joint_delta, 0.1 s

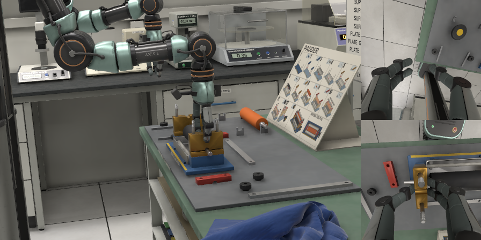R joints 15 -1 80 1 -94 -99, 499 -222 928, 0 3 -100, -16 99 3, 18, tips 0 -18 145, 12 17 147, -12 17 146. L joints -7 33 115 34 -103 122, 379 356 1017, 0 0 -100, 31 -95 0, 34, tips 0 26 145, 12 -25 147, -12 -25 146. Torso joints 923. Base. Camera 393 -1745 1332, 3 97 -23, 100 -4 -5

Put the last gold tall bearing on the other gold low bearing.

R499500496500506499485t500525488i500477490m500477490 Lt500500500i500500500m500500500 B500500500
